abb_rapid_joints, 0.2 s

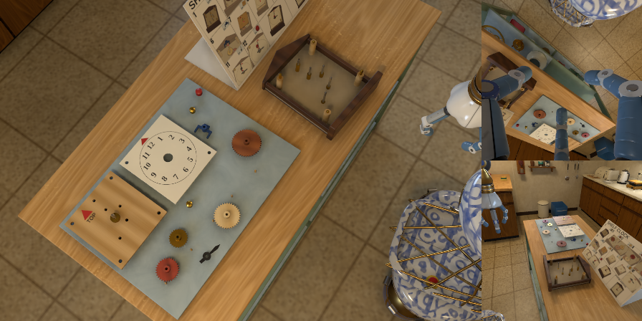R joints -7 -9 1 112 0 77 -82, 364 45 327, 0 0 -100, 0 100 0, 76, tips 0 -53 147, 37 21 144, -37 21 144. Torso joints 516. Base. Camera 554 576 1213, 17 -31 -93, -91 -42 -3
MoveAbsJ [-7.5,-9.0,0.9,111.8,0.0,77.2,-81.6], vmax, fine, tool0;
g_MoveTo 75.9;
Set_thumb [0.0,-52.8,146.7];
Set_index [36.8,21.2,144.4];
Set_middle [-36.8,21.2,144.4];
Set_torso [515.6];
Set_base [0.0,0.0,0.0];

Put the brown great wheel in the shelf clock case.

g_MoveTo 56.2;
Set_thumb [0.0,-44.8,146.7];
Set_index [25.8,15.2,132.4];
Set_middle [-25.8,15.2,132.4];
